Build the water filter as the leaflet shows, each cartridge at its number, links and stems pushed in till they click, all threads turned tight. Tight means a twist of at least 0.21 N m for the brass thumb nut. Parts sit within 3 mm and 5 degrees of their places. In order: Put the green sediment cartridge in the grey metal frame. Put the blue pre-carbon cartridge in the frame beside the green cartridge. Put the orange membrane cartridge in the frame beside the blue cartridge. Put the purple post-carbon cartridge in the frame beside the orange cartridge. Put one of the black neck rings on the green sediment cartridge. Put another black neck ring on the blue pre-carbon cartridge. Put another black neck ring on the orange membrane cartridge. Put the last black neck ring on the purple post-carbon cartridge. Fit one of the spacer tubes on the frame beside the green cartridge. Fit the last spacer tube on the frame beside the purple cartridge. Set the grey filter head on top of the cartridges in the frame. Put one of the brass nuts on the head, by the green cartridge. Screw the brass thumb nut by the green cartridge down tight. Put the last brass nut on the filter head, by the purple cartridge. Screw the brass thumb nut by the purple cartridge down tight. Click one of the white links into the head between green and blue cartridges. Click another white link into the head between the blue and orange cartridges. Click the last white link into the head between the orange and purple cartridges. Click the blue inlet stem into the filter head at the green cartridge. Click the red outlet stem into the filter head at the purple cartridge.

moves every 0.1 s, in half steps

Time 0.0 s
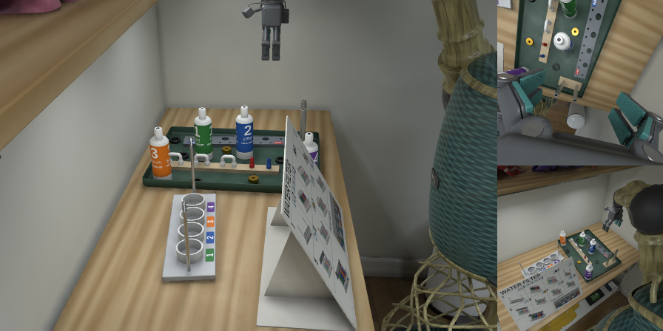C528 R519611629500600500506500600112e596509548

hold
R500494500
R500482500e500484500
R500466500e500466500
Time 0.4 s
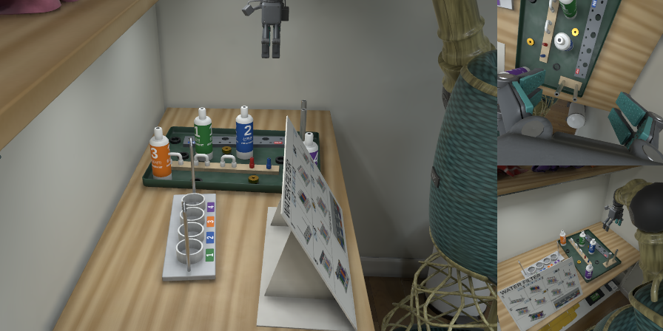C528 R519608629500600499506500600112e596507547

R499454498e502456499
R501448498e504456499
R500450500e504456499
R500456500e500458500
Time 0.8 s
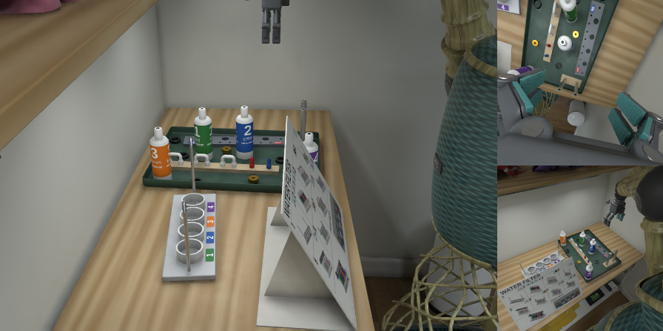C528 R519597629500600500506500600112e597498547

R500458500e500458500
R502460499e500458500
R502460499e500458500
R500464500e498460501
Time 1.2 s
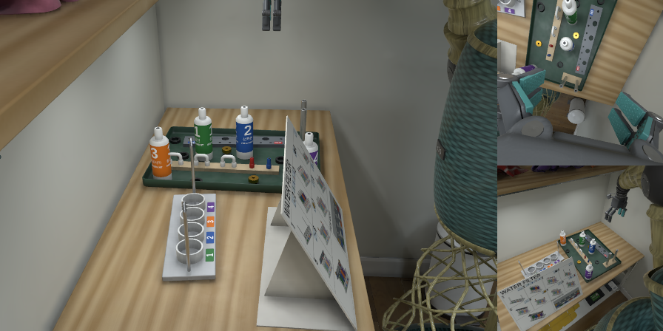C528 R519589629500600500506500600112e597489547

R499476498e494466502
hold
R500500500
hold
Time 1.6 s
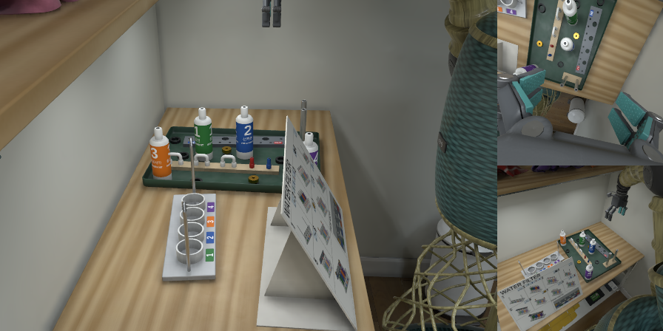C528 R519587629501600500506500600112e596485548

hold
hold
Re506496505
Re517488522
Re528482538
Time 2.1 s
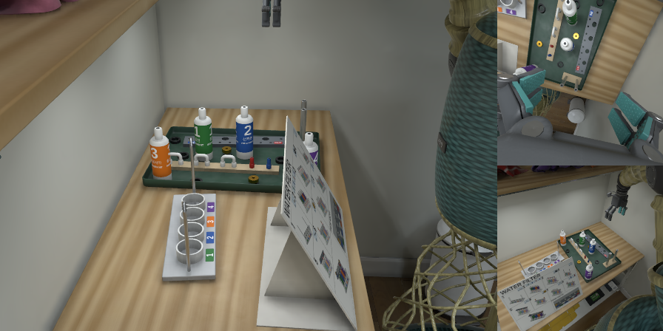C528 R519587629501600500506500600112e598483550

Re529480542
hold
hold
hold
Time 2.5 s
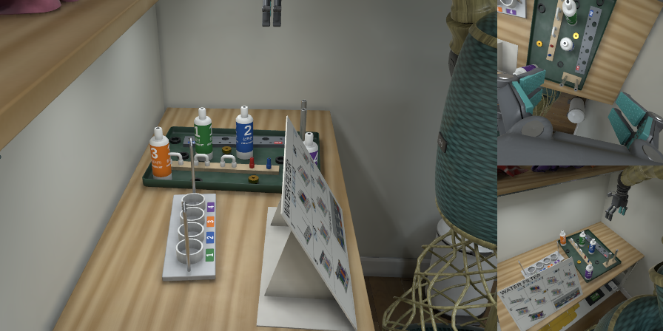C528 R519587629500600500506500600112e601481555

B497500501
B486500504
B471500509
B458499514
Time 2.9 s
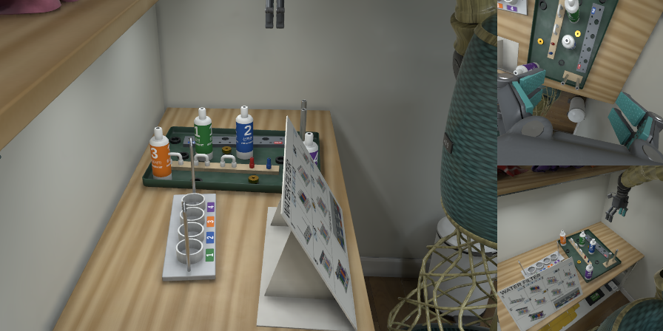C528 R523587627501600499504501600112e607481554

B449499518
B445499517
B449499516
B457499514
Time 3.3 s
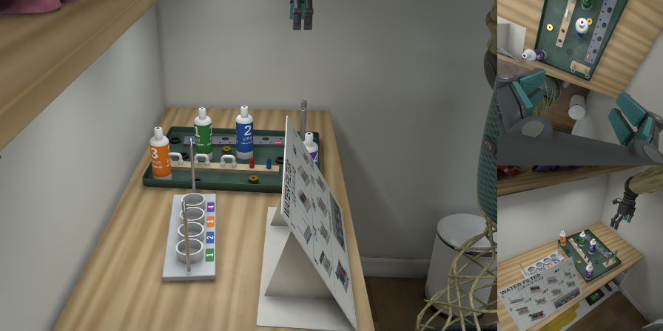C528 R541586618500600500499500600112e627481550

B469500509
B485500503
hold
hold
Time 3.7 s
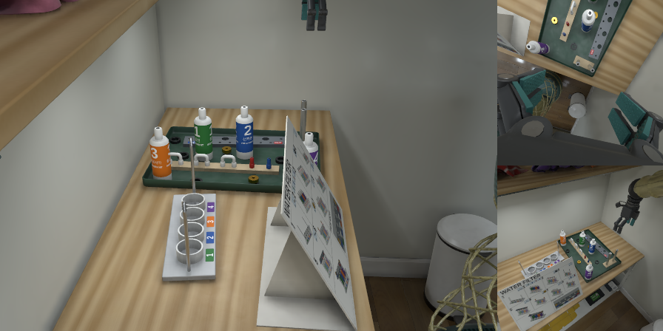C528 R547587616500600500498500600112e635481549

hold
hold
hold
hold
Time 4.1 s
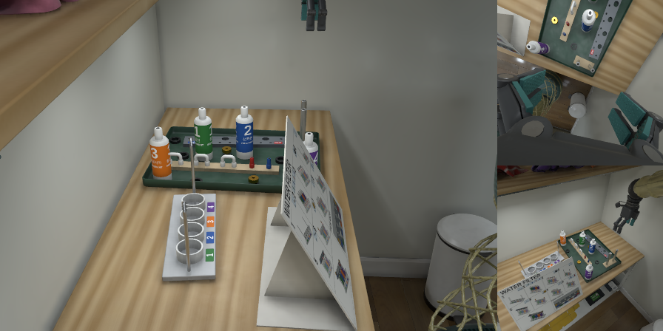C528 R547586616500600500498500600112e635481549

hold
R500500498
R493506495500498498500
R484516493501496496500e485504515
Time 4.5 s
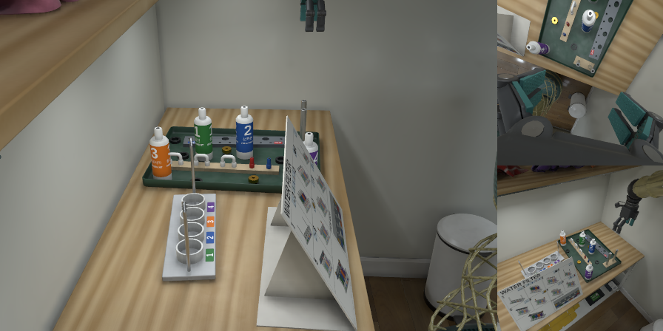C528 R546587616501600499497501600112e634481549

R473524489500496492500e477506527
R466532485500494490500e466508534
R457540480502492489500e457512540
R448546476501490487500e452516547
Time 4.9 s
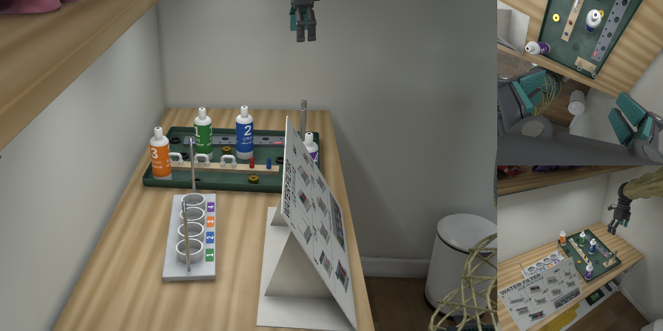C528 R539594612508600501492500600112e627483556

R443552473501488487500e446522556
R437558470501488487500e441528561
R432562465502488489500e438532568
R429562462500490492500e437538572
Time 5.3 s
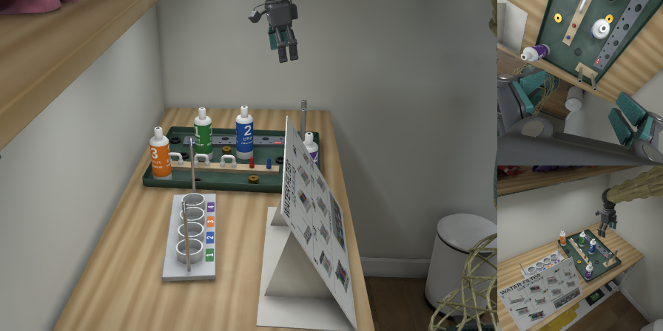C528 R525606606518598503484500599112e614489569

R425560462501490496500e438544574
R423558465500490498500e439550578
R419554466500492500500e439554582
R418550468499496504500e442558584
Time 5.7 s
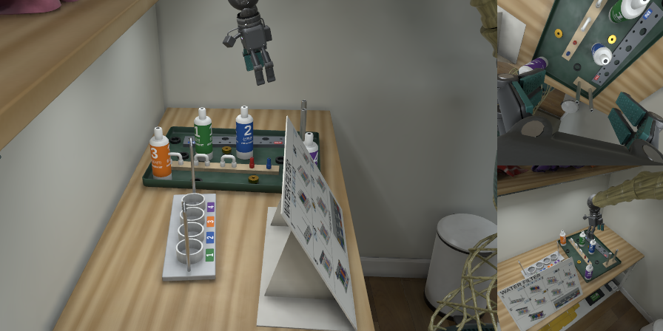C528 R508619598521598505477500597112e599500585

R419544474497500507500e448562582
R423538483498502509500e453564581
R423532492498504511500e459566580
R426528499499506513500e465566577
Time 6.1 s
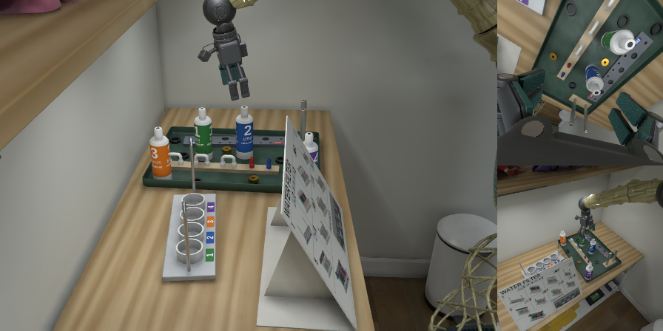C528 R493626595517598505477499597112e588514601

R430522508497510513500e472566573
R436516515497512513500e477562568
R443512522497512513500e484556562
R448510527497512513500e489550555
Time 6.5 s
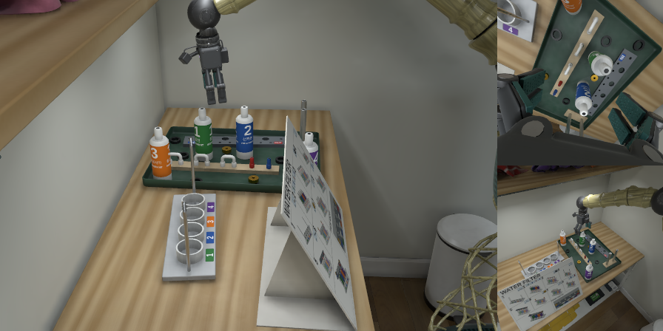C528 R477631598509600502486499599112e582528615

R457508531499514513500e492546549
R465504530498512511500e494538542
R473502526498510509500e495532534
R480502521499508506500e497524525
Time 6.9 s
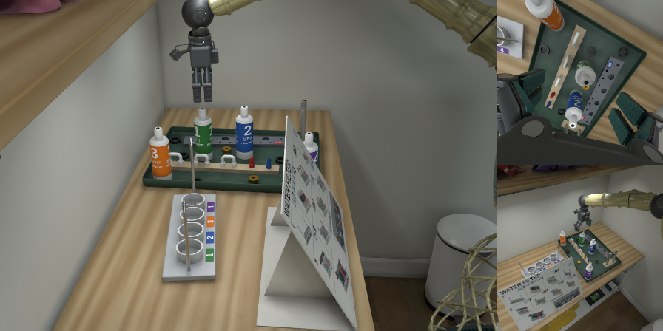C528 R470633604502600500494500600112e581537624

R488502513501506504500e499516516
R495500505
hold
R500498498
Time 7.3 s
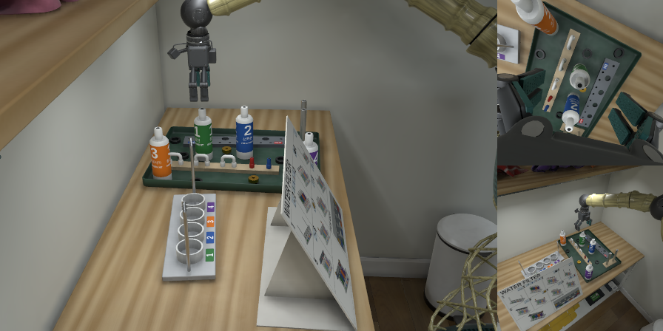C528 R467633606500600500497500600112e580539626

hold
hold
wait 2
R504498497
hold
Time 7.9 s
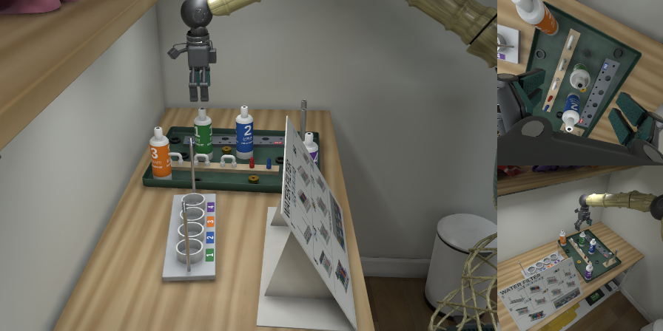C528 R467633606500600500497500600112e581539626

R502498500
hold
hold
R502508500500500500464
R502522502
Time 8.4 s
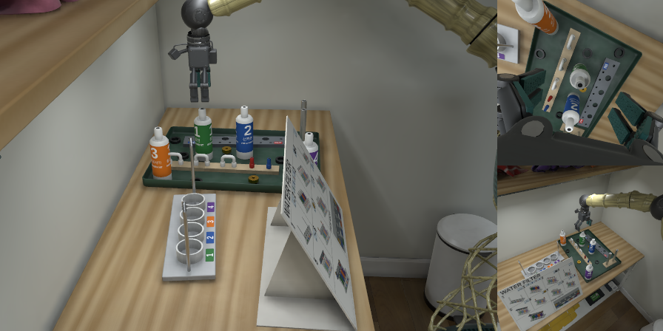C528 R468634606500600500497500600106e581539626

R502542502
R500556500
R500566500
R502570500
